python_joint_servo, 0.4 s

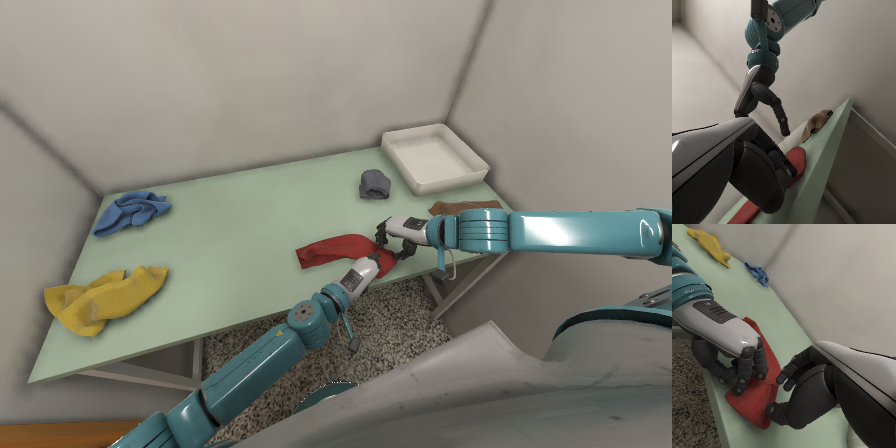R joints 9 79 -38 137 21 -41 51, 373 -263 867, 12 5 -99, 91 40 13, 29, tips 15 25 124, 21 69 125, 4 69 126. L joints 28 3 -73 82 -41 -8 62, 359 -227 817, 32 -63 -71, -31 63 -71, 0, tips 21 -44 80, 19 -41 121, 6 -44 75. Torso joints 309. Base. Head -22 52. Camera 137 -28 1357, 57 -23 -79, -38 -93 0
right.servo_j([0.155, 1.378, -0.655, 2.387, 0.367, -0.709, 0.889])
right.gripper.move(0.029)
right.move_thumb(0.015, 0.025, 0.124)
right.move_index(0.021, 0.069, 0.125)
right.move_middle(0.004, 0.069, 0.126)
left.servo_j([0.480, 0.044, -1.281, 1.433, -0.712, -0.144, 1.078])
left.gripper.move(0.000)
left.move_thumb(0.021, -0.044, 0.080)
left.move_index(0.019, -0.041, 0.121)
left.move_middle(0.006, -0.044, 0.075)
torso.move(0.309)
base.move(0.000, 0.000, 0.000)
head.move(-0.385, 0.908)

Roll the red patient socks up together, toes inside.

right.servo_j([0.062, 1.403, -0.639, 2.380, 0.217, -0.627, 0.995])
right.move_thumb(0.015, 0.025, 0.125)
right.move_index(0.021, 0.069, 0.126)
right.move_middle(0.004, 0.069, 0.125)
left.servo_j([0.480, 0.043, -1.280, 1.432, -0.713, -0.144, 1.078])
left.move_index(0.019, -0.038, 0.120)
head.move(-0.382, 0.908)
